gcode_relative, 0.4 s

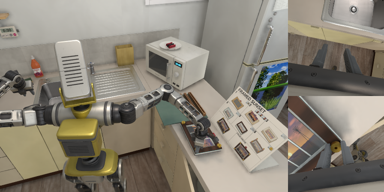R 30 -626 48, 0 0 -100, -94 33 0, 24. L 306 423 285, 47 13 -87, 26 -96 0, 40. Base. Camera -698 -303 1007, 80 -1 -60, -2 -100 -1

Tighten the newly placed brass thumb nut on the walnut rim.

T1 G91 G1 X0.0 Y0.0 Z0.0 A0.0 B0.0 C0.0 S34.6
